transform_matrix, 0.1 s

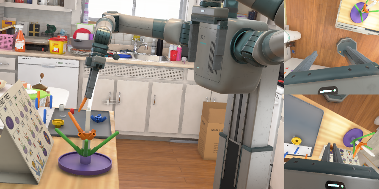R 557 -227 1094, 25 21 -94, 8 97 24, 12. L 402 380 1343, 0 0 -100, 0 -100 0, 128. Camera 1136 1488 1519, -43 -88 -22, -90 42 9
right matrix: -0.964 0.082 0.255 0.557 0.139 0.967 0.215 -0.227 -0.229 0.242 -0.943 1.094; gripper: 0.012
left matrix: 1.000 0.001 -0.002 0.402 0.001 -1.000 0.001 0.380 -0.002 -0.001 -1.000 1.343; gripper: 0.128

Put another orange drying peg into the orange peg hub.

right matrix: -0.940 -0.083 0.332 0.541 0.008 0.965 0.263 -0.154 -0.342 0.250 -0.906 1.102; gripper: 0.000
left matrix: 1.000 0.001 -0.001 0.402 0.001 -1.000 0.001 0.380 -0.001 -0.001 -1.000 1.343
